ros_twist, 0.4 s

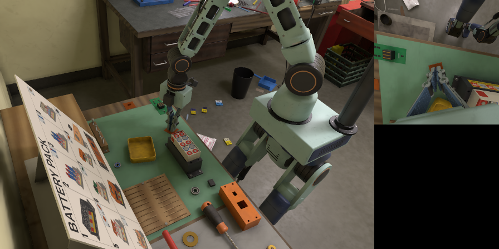R 335 -240 22, 1 0 -100, -44 90 -1, 2. Base. Camera 790 469 795, -44 -60 -67, -85 51 11

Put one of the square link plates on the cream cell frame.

twist: {linear: {x: -0.001, y: 0.000, z: 0.017}, angular: {x: 0.00, y: 0.00, z: 0.00}}
gripper: {position: 0.000}
cmd_vel: {linear: {x: 0.000, y: 0.000}, angular: {z: 0.000}}
